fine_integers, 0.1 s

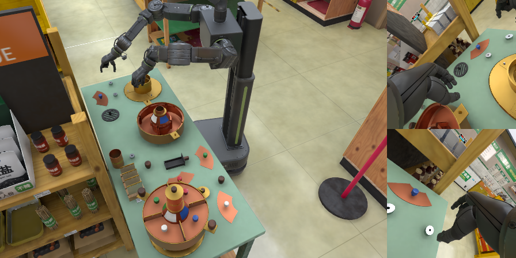R 691 -130 108, 16 1 -99, 98 12 16, 43, tips 13 1 105, 13 75 106, 5 37 62, -9 34 56, -18 32 50. L 506 120 174, 0 0 -100, -98 -20 0, 16, tips 13 -25 105, 20 -54 105, 5 -53 105, -9 -34 56, -18 -33 50. Base. Camera 453 1388 1170, -13 -66 -74, -98 18 1
69143,-12952,10817,20077,22592,1810,4290,1290,55,10462,1268,7526,10594,542,3683,6243,-852,3361,5580,-1758,3247,5020,50632,11991,17383,-24329,19839,23,1569,1253,-2525,10450,1960,-5370,10544,520,-5338,10497,-858,-3407,5552,-1807,-3266,5010,0,0,0

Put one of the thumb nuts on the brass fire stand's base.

69188,-12848,6813,20562,23161,563,2831,1287,1257,10460,1267,6647,10539,558,3658,6316,-867,3349,5626,-1728,3247,4995,50653,12015,17365,-24326,19838,36,1603,1230,-2533,10453,1958,-5419,10547,526,-5381,10504,-867,-3343,5487,-1751,-3296,4921,-7,11,0
